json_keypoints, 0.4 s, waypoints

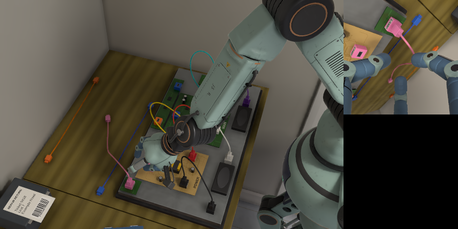R 475 205 956, 58 0 -82, 81 9 58, 31, tips 0 -23 146, 21 12 146, -20 12 147. Base. Camera 196 781 1907, 20 -61 -76, -95 -32 0
{"arm": {"points": [405.3, 205.1, 1053.6, 454.1, 202.6, 941.0, 495.5, 206.9, 970.4], "thumb": [0.0, -23.1, 146.4], "index": [20.6, 12.1, 146.3], "middle": [-20.2, 11.8, 146.6]}, "base": [0.0, 0.0, 0.000]}

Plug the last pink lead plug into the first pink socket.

{"arm": {"points": [460.3, 171.9, 1078.4, 505.5, 139.9, 968.9, 545.2, 165.4, 990.0], "thumb": [0.0, -22.8, 146.3], "index": [20.2, 12.0, 146.2], "middle": [-21.1, 12.1, 146.8]}, "base": [0.1, -0.1, 0.000]}
